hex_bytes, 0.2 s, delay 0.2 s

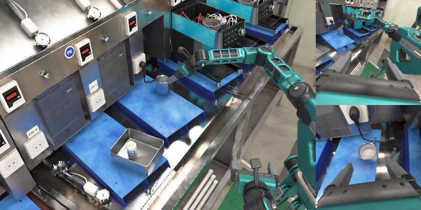R 52 901 1259, -60 72 34, 49 0 87, 94. L 257 728 550, 19 33 93, 98 1 -21, 94. Camera 1893, -2 66 75, 100 4 0

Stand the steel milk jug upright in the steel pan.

7FB8028AE8008008000148008007FF800800800000
